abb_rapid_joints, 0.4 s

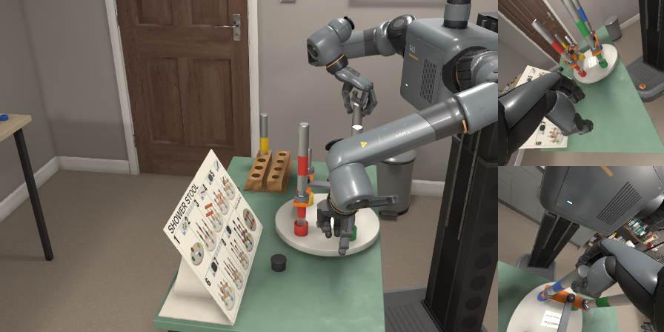R joints 54 50 -37 136 122 -95 -53, 292 -37 362, -2 -1 -100, -87 49 1, 26, tips 16 25 123, 25 68 125, 6 67 124, -14 43 56. L joints 79 93 -99 92 145 -65 -96, 480 401 232, 0 0 -100, -1 100 0, 49, tips 17 -14 124, 26 -79 125, 6 -80 124, -13 -41 67. Torso joints 714. Base. Camera 800 1314 916, -12 -88 -46, -99 15 -3
T_ROB_R: MoveAbsJ [53.8,49.6,-37.2,135.6,122.0,-95.0,-52.9], vmax, fine, tool0;
T_ROB_R: g_MoveTo 26.0;
T_ROB_R: Set_thumb [16.1,25.1,123.4];
T_ROB_R: Set_index [25.4,68.3,125.1];
T_ROB_R: Set_middle [5.6,66.9,124.1];
T_ROB_R: Set_ring [-13.5,42.6,56.2];
T_ROB_L: MoveAbsJ [79.0,93.0,-98.5,92.2,144.7,-65.0,-95.9], vmax, fine, tool0;
T_ROB_L: g_MoveTo 48.8;
T_ROB_L: Set_thumb [16.6,-14.2,123.6];
T_ROB_L: Set_index [26.5,-79.3,124.9];
T_ROB_L: Set_middle [5.6,-79.5,124.3];
T_ROB_L: Set_ring [-13.1,-40.6,66.8];
Set_torso [713.7];
Set_base [0.0,0.0,0.0];

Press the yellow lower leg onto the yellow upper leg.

T_ROB_R: MoveAbsJ [58.0,50.0,-31.4,133.5,129.7,-98.0,-49.9], vmax, fine, tool0;
T_ROB_R: g_MoveTo 44.7;
T_ROB_R: Set_thumb [17.1,16.3,123.4];
T_ROB_R: Set_index [26.6,77.2,124.2];
T_ROB_R: Set_middle [5.6,76.9,124.1];
T_ROB_R: Set_ring [-13.4,40.7,65.0];
T_ROB_L: g_MoveTo 48.7;
T_ROB_L: Set_thumb [16.8,-14.4,123.5];
T_ROB_L: Set_index [26.4,-79.0,125.0];
T_ROB_L: Set_middle [5.6,-79.6,124.2];
T_ROB_L: Set_ring [-13.4,-40.4,66.5];
